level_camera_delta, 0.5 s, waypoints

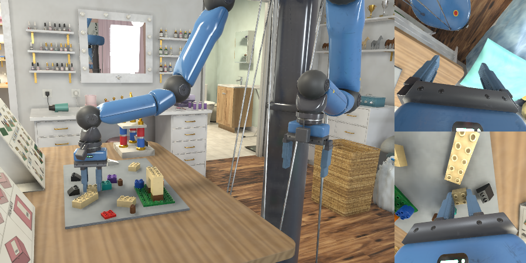R -323 394 983, 0 100 0, -98 0 -20, 30. L 298 269 847, 0 100 0, 77 0 -64, 94. Base. Camera 424, 1 20 98, 100 -3 0

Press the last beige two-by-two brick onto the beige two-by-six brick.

R519453496500498500470 L500500500 B500500500
